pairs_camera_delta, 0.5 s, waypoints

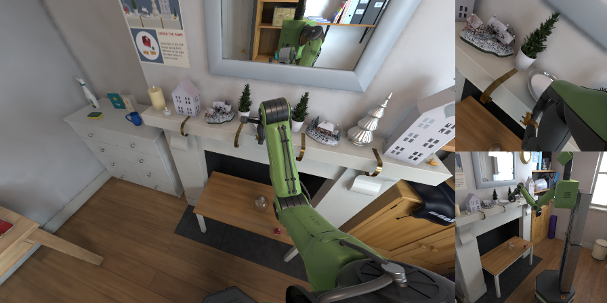R 133 -46 657, 1 71 71, 18 -70 70, 2, tips 18 34 106, 18 57 108, 6 45 65, -10 42 57. Base. Head -14 45. Camera 1207, 0 -71 -70

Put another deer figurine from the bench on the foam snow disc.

position x=+56 y=-74 z=+39 rotation rx=-4.8 ry=+6.0 rz=+7.3 grip=-2 thumb thumb_x=+0 thumb_y=+3 thumb_z=-2 index index_x=+1 index_y=-5 index_z=-3 middle middle_x=+0 middle_y=+0 middle_z=+0 ring ring_x=+0 ring_y=+0 ring_z=+0 | base forward=+0 left=+0 turn_left=+0.0 | head pan=+0.1 tilt=-0.1
